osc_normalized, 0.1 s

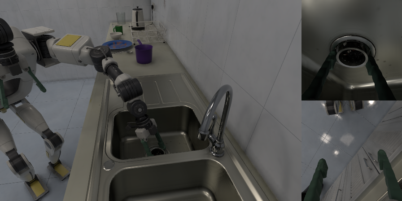R 455 17 981, -9 1 -100, 0 100 1, 124. L 895 304 681, 41 4 -91, -9 100 0, 74. Camera 1213 -142 1356, -51 65 -57, 79 61 -2

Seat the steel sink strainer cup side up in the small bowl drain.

[0.000, 0.000, 0.000, 0.000, 0.000, 0.000, -1.00, 0.000, 0.000, 0.000, 0.000, 0.000, 0.000, -0.46]
